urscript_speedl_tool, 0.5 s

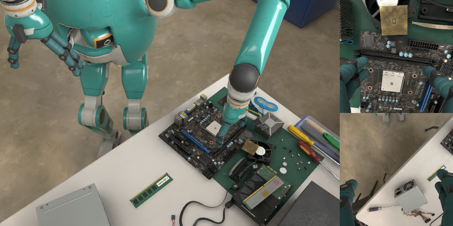R -281 498 519, 0 100 0, 100 0 -9, 126, tips 0 -75 146, 12 74 147, -12 74 147. L 184 790 532, 0 100 -1, -63 -1 -77, 92, tips 0 55 145, 12 -54 147, -12 -53 147. Camera 835, 0 79 61, 100 0 0

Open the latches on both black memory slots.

speedl(in_tool([0.000, 0.000, 0.000, 0.00, 0.00, 0.00]), a=5) # right
rq_move(0) # right
set_thumb([0.000, 0.000, 0.000]) # right
set_index([0.000, 0.000, 0.000]) # right
set_middle([0.000, 0.000, 0.000]) # right
speedl(in_tool([-0.003, -0.001, 0.021, 0.00, 0.00, 0.00]), a=5) # left
rq_move(63) # left
set_thumb([0.000, 0.008, -0.001]) # left
set_index([0.000, -0.008, -0.001]) # left
set_middle([0.000, -0.008, -0.001]) # left
